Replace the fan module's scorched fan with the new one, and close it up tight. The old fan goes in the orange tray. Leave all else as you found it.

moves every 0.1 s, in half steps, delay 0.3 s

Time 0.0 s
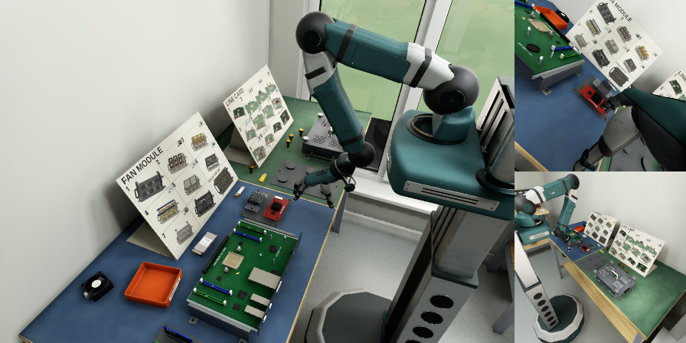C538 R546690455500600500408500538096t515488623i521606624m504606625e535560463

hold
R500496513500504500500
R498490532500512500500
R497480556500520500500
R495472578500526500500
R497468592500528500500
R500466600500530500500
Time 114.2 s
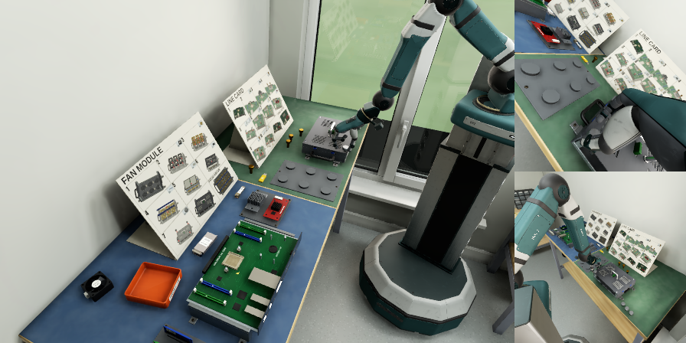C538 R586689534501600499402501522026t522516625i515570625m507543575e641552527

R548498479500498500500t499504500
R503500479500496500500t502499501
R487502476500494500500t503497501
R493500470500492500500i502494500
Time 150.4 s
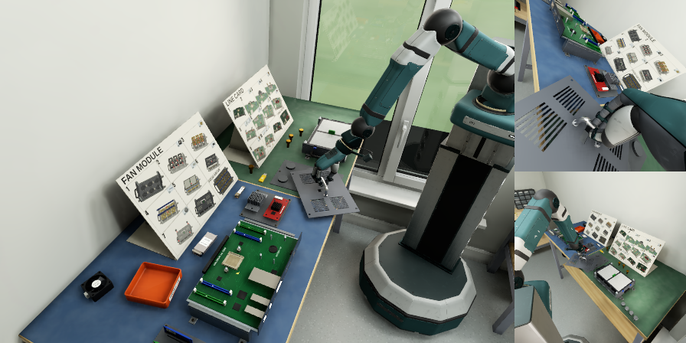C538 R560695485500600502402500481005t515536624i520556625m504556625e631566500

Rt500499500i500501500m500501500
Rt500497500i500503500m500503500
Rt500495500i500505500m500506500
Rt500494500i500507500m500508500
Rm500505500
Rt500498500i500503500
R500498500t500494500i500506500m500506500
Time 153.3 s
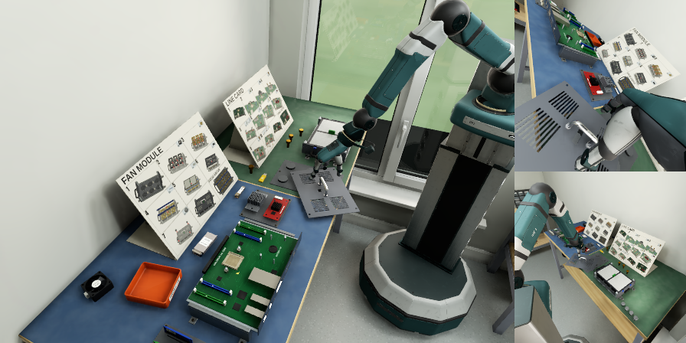C538 R561686487499600502402500483053t515500625i515593627m506544574e636558502

R527500609500522500500t500512500i500489500
R527500609500524500500i500488500
R529500610501524498500t500501500i500497500
R530500612501524498500t501508499i501491499m500500497
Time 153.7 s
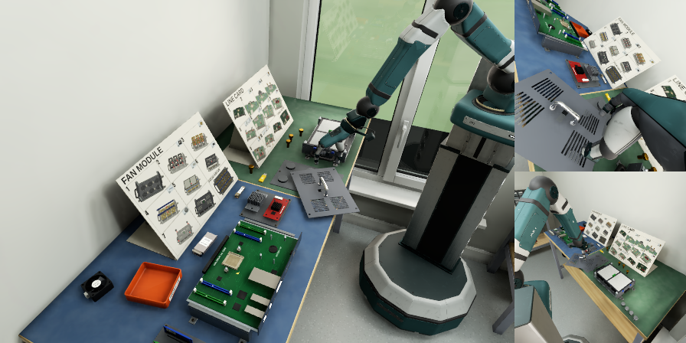C538 R566683506500600502400500496034t515514625i515583626m506544574e638554512

R528500612500524500500t500500499i500496500m500500499
R529500610500524500500t501508498i501489498m500500498
R530500612500524500500t500498500i500501500m500500502
R530500612500524500500
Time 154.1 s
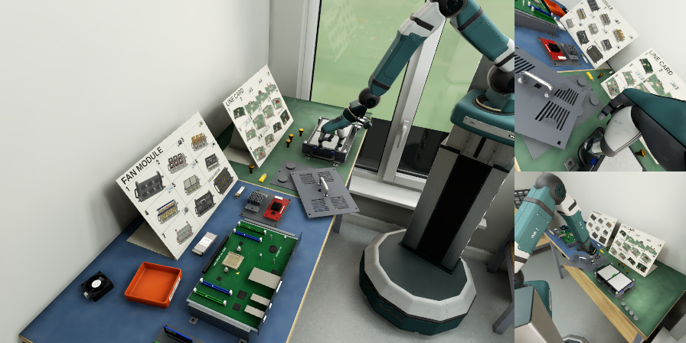C538 R572683529500600501401500514022t515521624i516573625m506544573e641552524

R530500608500524500500i499505501
R527502595500520500500
R521508577500516500500
R514518549500510500500
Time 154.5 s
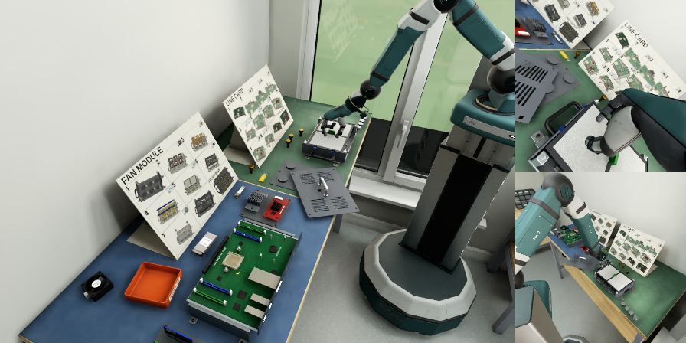C538 R578683552500600500405500532021t515521624i516572625m506543574e644552535

R508528524
R504534511
R500530504
R502516501500500500500
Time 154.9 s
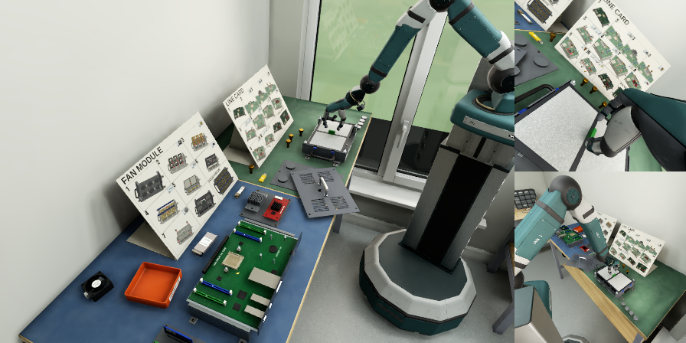C538 R582686566500600500409500542023t515521624i515573625m506544574e644555541

hold
hold
R500500500
R499500502
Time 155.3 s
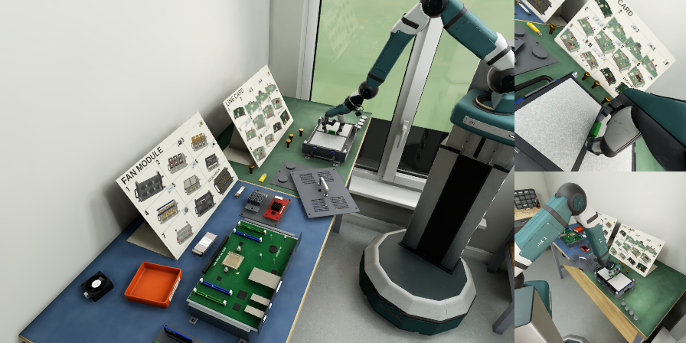C538 R582691566501600500409500542023t515521624i515573625m506544574e642558542

R500500504
R502500505t500504500i500495500
R503500504
Rt500504500i500495500
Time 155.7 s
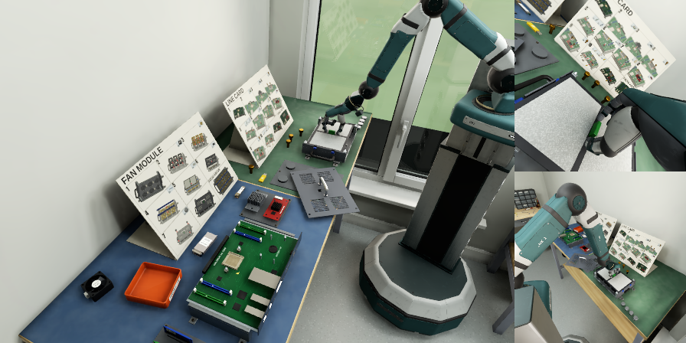C538 R582691567501600501409500542023t515521624i515573625m506544574e642558542

Rt500503500i500495500
Rt500503500i500495500
Rt500503501i500494500
Rt500499500i500498499
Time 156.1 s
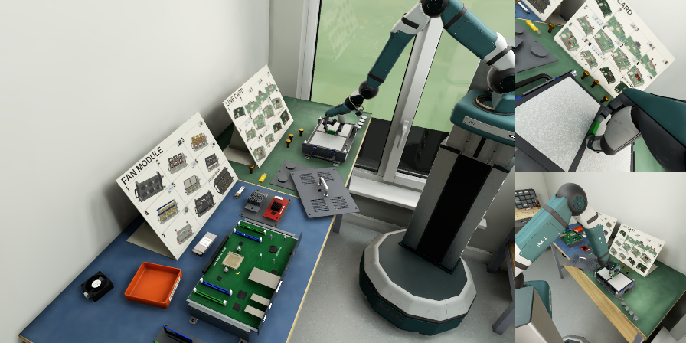C538 R583691567501600501409500542016t515525624i515568626m506544574e642558543

Rt500505499i501493498m500500499
Rt501512497i502488496m500500497
Rt501516496i502485496
R500496500m500500497
R500484500t501516496i502485496m500500497
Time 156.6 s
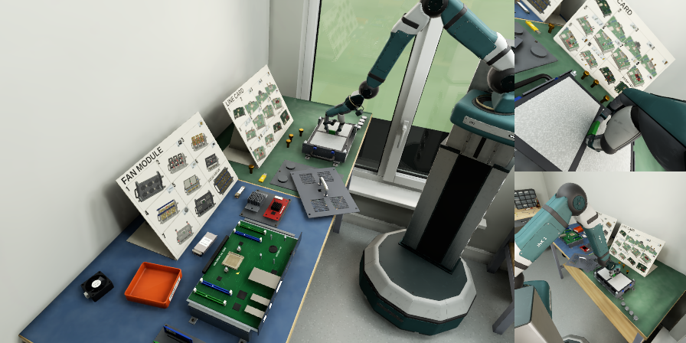C538 R583691567501600501409500542013t515526624i516564625m506544573e642558543

R500470500m500500497
R500452500m500500497
R504438506500502500500m500500497
R514446531500508500500
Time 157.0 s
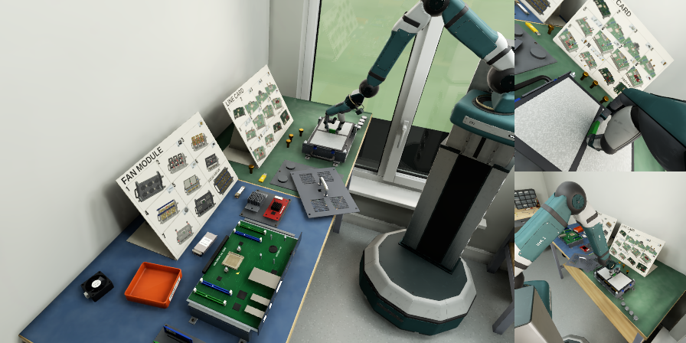C538 R582688567501600501409500542013t515526624i516564626m506544570e644555542

R524462561500514500500m500500497
R529482577500518500500
R534494586500520500500m500500497
R535500588500520500500
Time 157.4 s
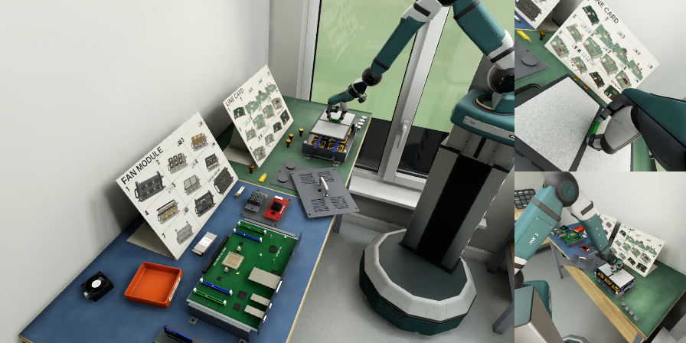C538 R585677574500600501412500547013t515526624i516564626m506544566e651548542

R537500589500518500500
R538500592501518498500m500501499
R539500590500518500500
R537498589502518501500
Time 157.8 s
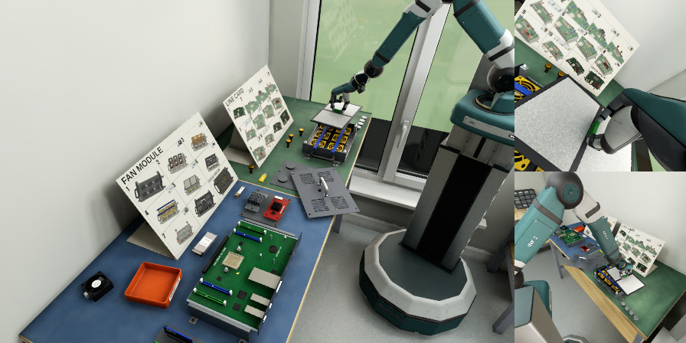C538 R592676592500600500420500560012t515526624i516564626m507544564e655549550

R537498589500518500500
R539500590500516500500
R539502590502516501500
R537502585502514501500
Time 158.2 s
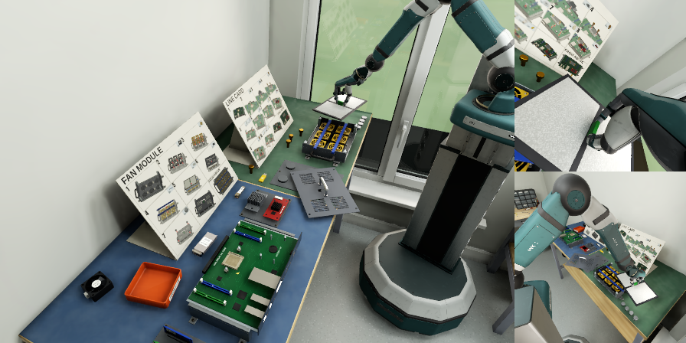C538 R600676611500600500429500570013t515526624i516564626m507545563e659552558

R533510574500512500500
R522532546500508500500
R512554521
R504562506
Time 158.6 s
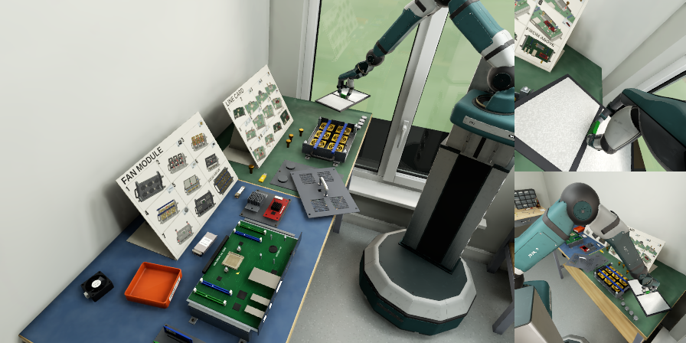C538 R607677629501600500437500578013t515526624i516564626m507545563e662556566

R502562501
R502562501
R502560501
R500550500
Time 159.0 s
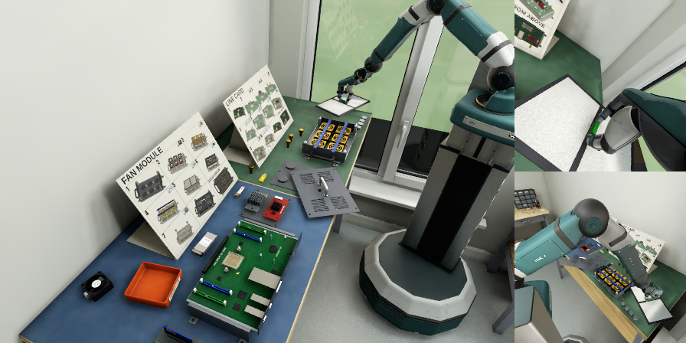C538 R608690632501600500438500579013t515526624i516564626m507545563e659565571

R501536498
R501524498
R501518498
R500508500
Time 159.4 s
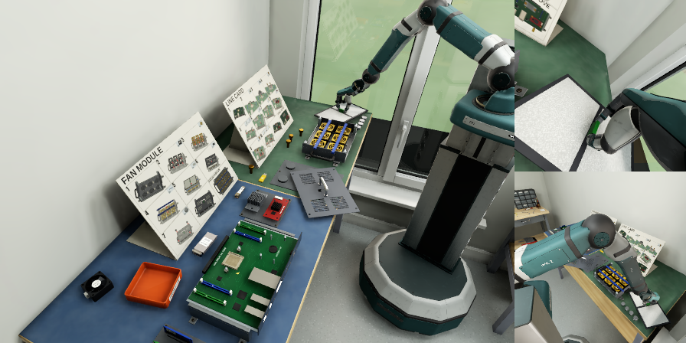C538 R608701632501600500438500579013t515526624i516564626m507545563e657574575

hold
R500502500500500500500
hold
Rt501511497i501490497
Rt500503499i500497499
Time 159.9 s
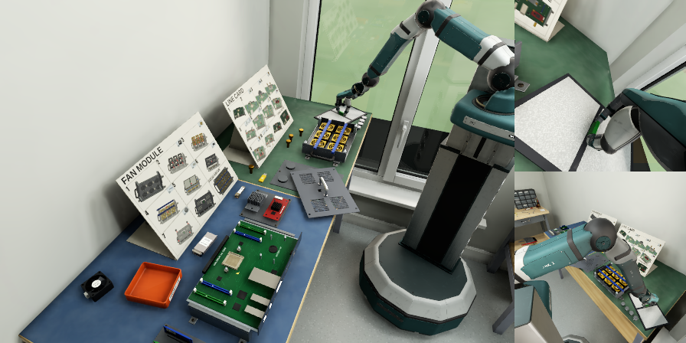C538 R608704632501600501438500579014t515525624i515564625m507545563e656575575

Rt500499500i500501500
Rt500497500i500503500
Rt500495500i500506500m500500501
Rt500495500i500507500m500499505
Rt500499500i500505500m500500506
Ri500503500m500500506
R500496500m500500506
R500482500i500499500m500499505
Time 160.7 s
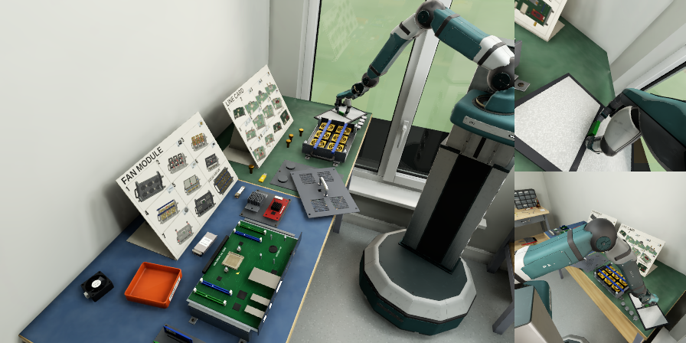C538 R608704632501600500438500579022t515521624i515571626m507544566e656576575

R500468500i500499500
R500466500
R500472500m500500501
R500482500
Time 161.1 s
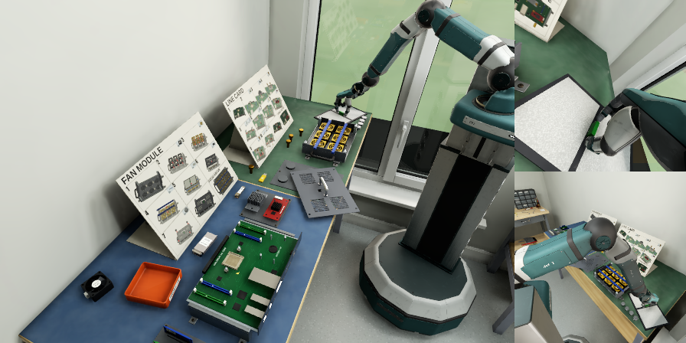C538 R608701632501600501438500579021t515522624i515572626m507544573e657573574

hold
hold
hold
Rt500499500i500502500
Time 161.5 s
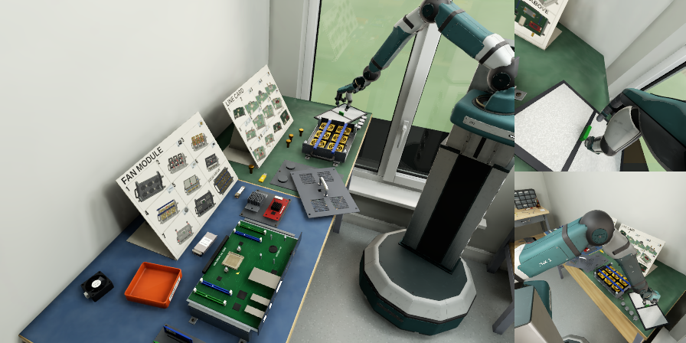C538 R608696632501600501438500579021t515522624i515572626m507543574e658570573

Rt500491502i499511502
Rt499479502i499523501
Rt500471499i500529498
Rt500475497i501522496
Ri501512497
hold
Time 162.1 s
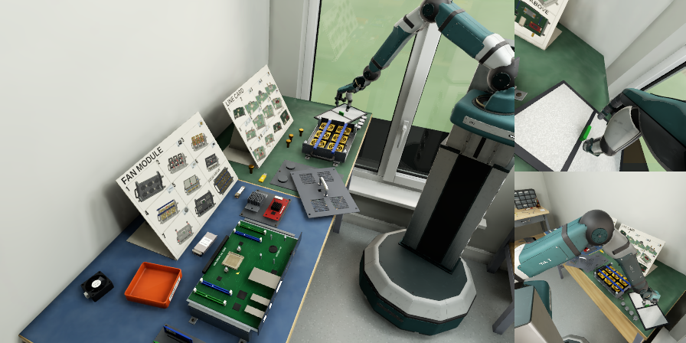C538 R608696632501600500438500579043t515508627i514588627m507543574e658570573

hold
hold
R500476500t500514501i500484501
R499450497t501516501i500483499
